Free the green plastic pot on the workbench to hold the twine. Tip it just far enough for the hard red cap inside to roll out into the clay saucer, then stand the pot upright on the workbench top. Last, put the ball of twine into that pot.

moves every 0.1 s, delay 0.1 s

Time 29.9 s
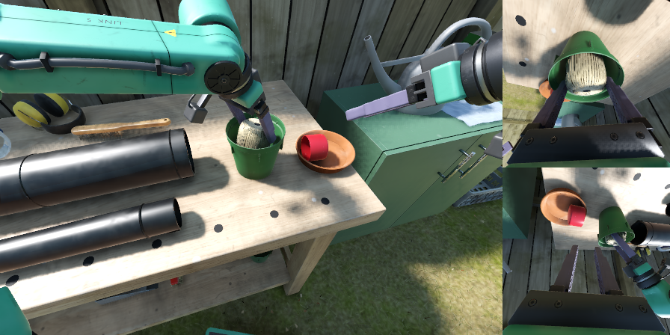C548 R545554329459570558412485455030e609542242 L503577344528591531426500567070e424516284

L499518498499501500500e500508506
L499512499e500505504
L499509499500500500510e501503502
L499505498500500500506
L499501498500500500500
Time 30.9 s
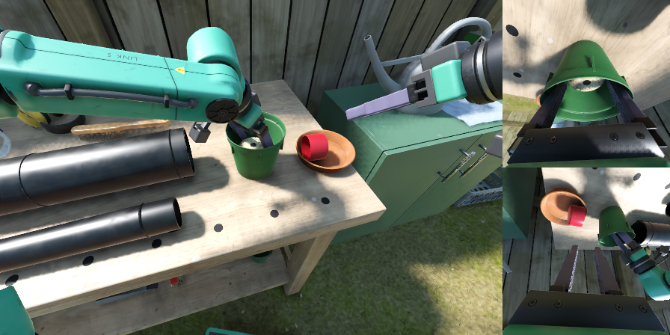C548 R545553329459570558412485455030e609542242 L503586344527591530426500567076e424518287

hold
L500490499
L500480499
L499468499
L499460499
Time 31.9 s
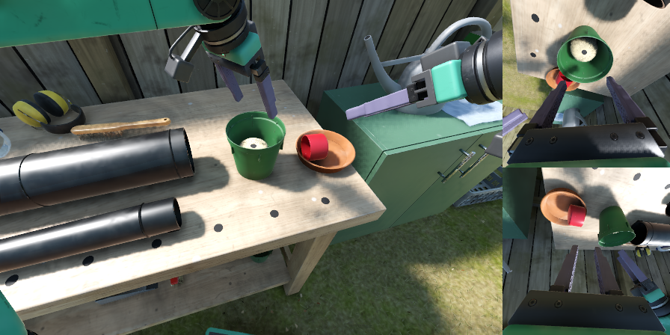C548 R545553329459570558412485455030e609542242 L501554342527591530426500567076e425511280

L495477494
L497489497
hold
hold
hold
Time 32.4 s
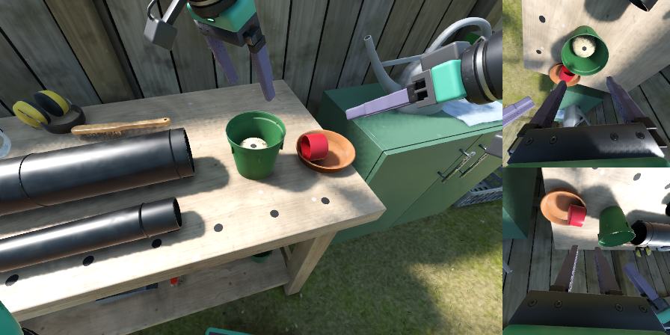C548 R545553329459570558412485455030e609542243 L500548340527591530426500567076e425509279

hold
hold
hold
hold
hold
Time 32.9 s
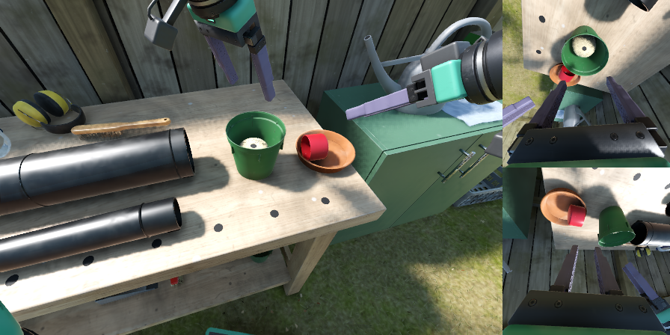C548 R545553329459570558412485455030e609542243 L500548341527591530426500567076e425509279

hold
L499499499
done
